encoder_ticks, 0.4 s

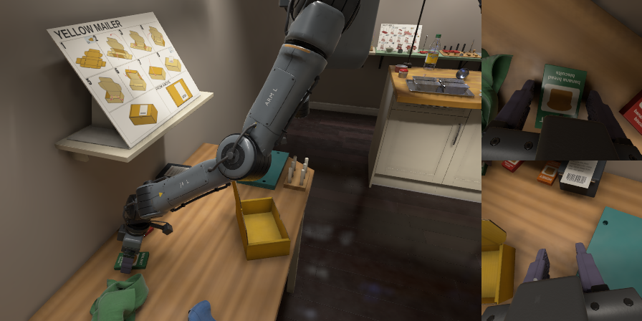R joints -16 42 -73 120 51 -36 11, 225 -115 991, 63 21 -75, 33 -94 2, 40. L joints 23 21 -36 49 -22 -39 59, 543 295 839, 32 5 -94, 14 -99 -1, 76. Torso joints 764. Base. Camera 147 919 1569, 8 -86 -51, -100 -9 0
1868,2530,1214,3414,2634,1633,2172,40,2312,2289,1633,2608,1793,1599,2717,76,764,0,0,2048

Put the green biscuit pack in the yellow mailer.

1868,2530,1214,3414,2633,1633,2172,40,2312,2287,1634,2603,1798,1600,2718,73,764,0,0,2048
